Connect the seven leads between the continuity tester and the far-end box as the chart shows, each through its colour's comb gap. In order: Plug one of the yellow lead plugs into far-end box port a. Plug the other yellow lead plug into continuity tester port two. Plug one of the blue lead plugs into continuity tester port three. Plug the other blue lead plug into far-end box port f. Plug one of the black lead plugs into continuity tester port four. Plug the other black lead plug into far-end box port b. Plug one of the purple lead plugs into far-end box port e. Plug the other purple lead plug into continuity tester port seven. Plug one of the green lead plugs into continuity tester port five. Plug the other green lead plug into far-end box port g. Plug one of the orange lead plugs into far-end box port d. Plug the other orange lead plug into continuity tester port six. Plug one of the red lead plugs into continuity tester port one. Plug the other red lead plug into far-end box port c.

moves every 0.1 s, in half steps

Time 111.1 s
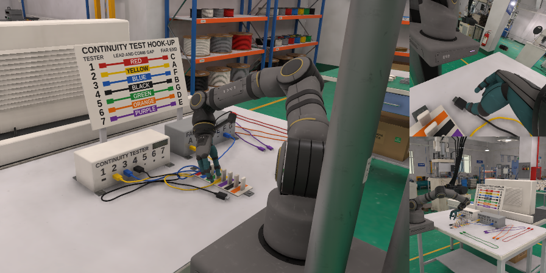C522 R513613471539590480453500412016t512519604i512560606m505536562e559543459

hold
hold
hold
hold
R504514499e510514505
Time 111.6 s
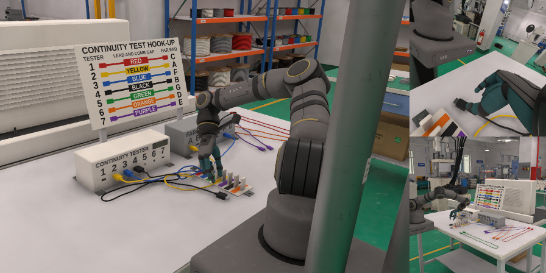C522 R514613471537590478449500414016t512519604i512560606m505536562e563543458

R509530495e519530509
R515550492e531550513
R516562491e529552511
R513560493e519544509
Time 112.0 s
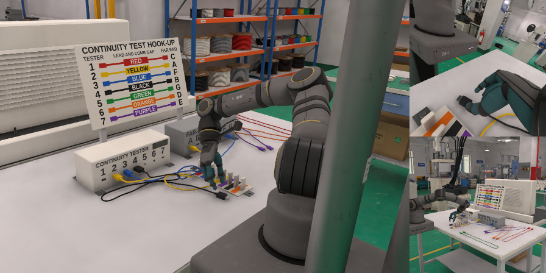C522 R516619470537590478449500414016t512519604i512560606m505536562e566549460

R509550495e510532508
R503530497
hold
hold
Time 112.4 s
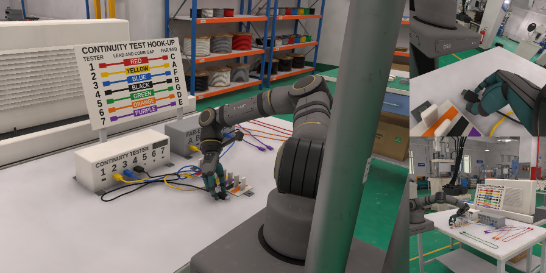C522 R517625469537590478449500414016t513519604i512560606m505536562e568553461

R500502500
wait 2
Rt500504500i500493499
hold
Rt500504500i500494500
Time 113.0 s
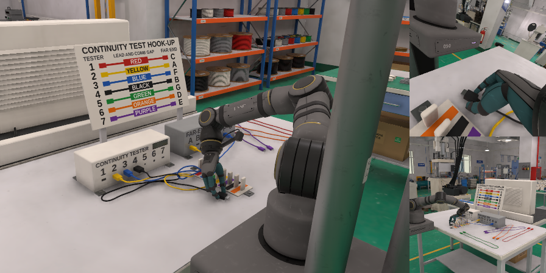C522 R517626469537590478449500414012t513521604i513555605m505536562e568553461

R500502500t499504500i500496500
Rt499504500i500496500
Rt499504500i500495500
Ri501497499
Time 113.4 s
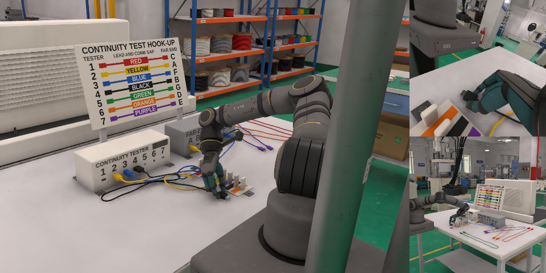C522 R517625469537590478449500414009t513523605i513553606m505536562e567553461

Rt500510497i502491497m500500498
Rt501516495i503485494m500500497
Rt501517494i502485494
Rt501517494i502484494m500500497
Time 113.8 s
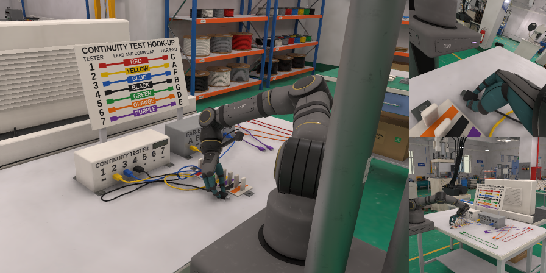C522 R517626469537590478449500414007t514524604i514551605m505536560e567553461

hold
Rm500500497
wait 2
R500482500m500500498
R500462500
